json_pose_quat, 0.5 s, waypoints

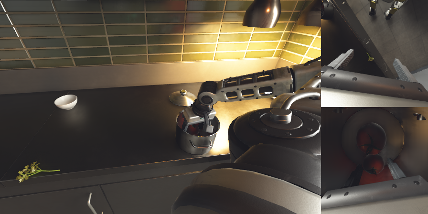R 256 -508 36, 21 -15 -97, 57 82 0, 68. L 340 -33 454, 0 0 -100, 0 100 0, 110. Camera 93 -70 465, 49 -65 -58, -80 -61 0
{"right": {"position": [0.256, -0.508, 0.036], "rotation": [0.125, 0.298, 0.946, -0.039], "gripper": 0.068}, "left": {"position": [0.340, -0.033, 0.454], "rotation": [0.000, -0.001, 1.000, -0.001], "gripper": 0.110}}

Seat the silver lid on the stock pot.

{"right": {"position": [0.260, -0.512, 0.128], "rotation": [0.128, 0.319, 0.938, -0.045]}}
